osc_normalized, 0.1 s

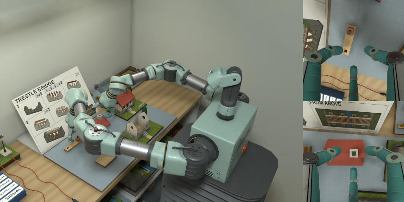R 679 -19 114, 47 3 -88, -39 -89 -24, 58, tips 0 -37 147, 32 18 147, -32 19 147. L 663 187 102, 14 0 -99, -71 -70 -10, 51, tips 0 34 147, 29 -17 147, -29 -16 147. Base. Camera -225 998 1134, 42 -71 -57, -84 -54 5

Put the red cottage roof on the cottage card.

[0.015, -0.003, -0.059, 0.000, 0.000, 0.000, 0.22, 0.000, 0.014, -0.003, -0.015, -0.007, 0.000, 0.014, -0.008, 0.000, 0.003, -0.004, -0.004, 0.000, 0.000, 0.000, 0.28, 0.000, 0.000, 0.000, 0.000, 0.000, 0.000, 0.000, 0.000, 0.000, 0.000, 0.000, 0.000]
